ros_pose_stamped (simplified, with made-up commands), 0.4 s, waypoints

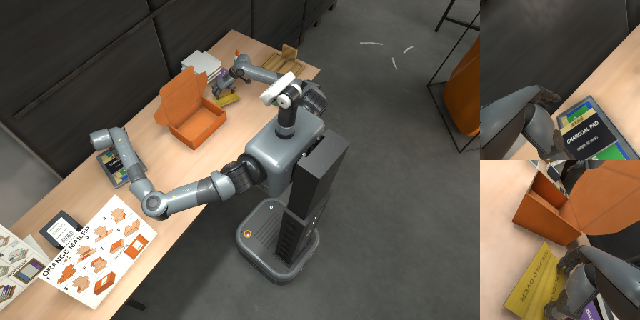R 599 -232 917, 13 -5 -99, 46 89 2, 68, tips 17 4 123, 27 89 125, 6 89 124, -16 89 121. L 683 413 1051, 0 0 -100, -99 10 0, 96, tips 17 19 118, 30 -110 122, 6 -113 122, -19 -113 118. Base. Camera -306 580 2237, 37 -36 -86, -74 -67 -4
right_pose: {position: {x: 0.5994, y: -0.2321, z: 0.9175}, orientation: {x: 0.239, y: 0.968, z: -0.007, w: 0.070}}
right_gripper: {position: 0.0684}
right_thumb: {thumb_x: 0.0169, thumb_y: 0.0042, thumb_z: 0.1233}
right_index: {index_x: 0.0275, index_y: 0.0894, index_z: 0.1247}
right_middle: {middle_x: 0.0056, middle_y: 0.0888, middle_z: 0.1241}
right_ring: {ring_x: -0.0163, ring_y: 0.0888, ring_z: 0.1215}
left_pose: {position: {x: 0.6831, y: 0.4134, z: 1.0506}, orientation: {x: -0.669, y: 0.743, z: 0.000, w: 0.001}}
left_gripper: {position: 0.0960}
left_thumb: {thumb_x: 0.0169, thumb_y: 0.0186, thumb_z: 0.1184}
left_index: {index_x: 0.0295, index_y: -0.1101, index_z: 0.1217}
left_middle: {middle_x: 0.0056, middle_y: -0.1127, middle_z: 0.1215}
left_ring: {ring_x: -0.0186, ring_y: -0.1128, ring_z: 0.1176}
base: {forward: 0.0000, left: 0.0000, turn_left: 0.000}

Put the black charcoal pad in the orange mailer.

right_pose: {position: {x: 0.5866, y: -0.2362, z: 0.9137}, orientation: {x: 0.181, y: 0.981, z: 0.002, w: 0.067}}
right_gripper: {position: 0.0677}
right_thumb: {thumb_x: 0.0182, thumb_y: 0.0044, thumb_z: 0.1234}
right_index: {index_x: 0.0272, index_y: 0.0887, index_z: 0.1248}
right_middle: {middle_x: 0.0056, middle_y: 0.0890, middle_z: 0.1242}
right_ring: {ring_x: -0.0162, ring_y: 0.0890, ring_z: 0.1214}
left_pose: {position: {x: 0.6838, y: 0.4132, z: 1.0503}, orientation: {x: -0.669, y: 0.743, z: 0.000, w: 0.001}}
left_thumb: {thumb_x: 0.0167, thumb_y: 0.0186, thumb_z: 0.1183}
left_index: {index_x: 0.0302, index_y: -0.1137, index_z: 0.1198}
left_middle: {middle_x: 0.0056, middle_y: -0.1127, middle_z: 0.1212}
left_ring: {ring_x: -0.0182, ring_y: -0.1121, ring_z: 0.1182}
base: {forward: 0.0001, left: 0.0000, turn_left: 0.000}
